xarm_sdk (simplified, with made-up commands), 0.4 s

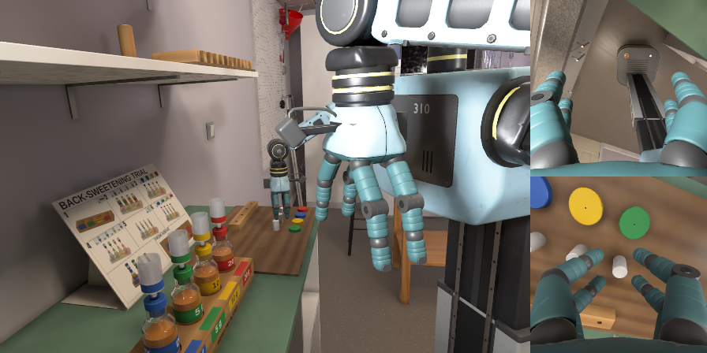R 196 -553 70, 0 0 -100, 20 98 0, 31, tips 18 -24 131, 19 24 131, -19 24 131, -19 -24 131. L 331 200 331, 0 0 -100, 0 -100 0, 112, tips 19 66 131, 19 -66 131, -19 -66 131, -19 66 131. Base. Camera 517 514 485, -24 -94 -25, -96 26 -6
right.set_servo_cartesian([196.5, -552.8, 69.7, 179.8, 0.1, 168.7])
right.set_gripper_position(237)
right.move_thumb(18.5, -23.8, 131.2)
right.move_index(18.6, 23.6, 131.1)
right.move_middle(-18.6, 23.8, 131.2)
right.move_ring(-18.6, -23.9, 130.9)
left.set_servo_cartesian([330.7, 199.8, 330.6, -179.9, 0.1, 0.0])
left.set_gripper_position(850)
left.move_thumb(18.6, 66.1, 131.0)
left.move_index(18.6, -66.1, 131.0)
left.move_middle(-18.6, -66.1, 131.0)
left.move_ring(-18.6, 66.1, 131.0)
base.move(0.0, 0.0, 0.0)

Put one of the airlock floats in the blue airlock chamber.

right.set_servo_cartesian([197.2, -549.9, 69.8, 179.9, 0.1, 168.7])
right.set_gripper_position(240)
right.move_thumb(18.5, -24.1, 130.9)
right.move_index(18.6, 24.0, 131.2)
right.move_middle(-18.6, 24.2, 131.2)
right.move_ring(-18.6, -24.2, 130.9)
left.set_servo_cartesian([330.7, 199.8, 330.6, -180.0, 0.0, 0.0])
